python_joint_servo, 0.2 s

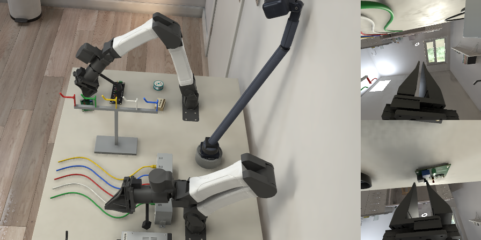R joints 0 19 107 20 81 -12, 501 -284 31, 55 15 -82, -26 97 0, 25. L joints 2 -47 175 -29 90 -21, 351 305 102, 99 -4 -16, 9 93 36, 8. Camera 255 1144 1360, -8 -70 -71, -100 1 10
right.servo_j([0.001, 0.338, 1.869, 0.343, 1.422, -0.212])
right.gripper.move(0.025)
left.servo_j([0.043, -0.827, 3.058, -0.499, 1.578, -0.374])
left.gripper.move(0.008)

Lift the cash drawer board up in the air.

right.servo_j([0.002, 0.347, 1.876, 0.331, 1.422, -0.213])
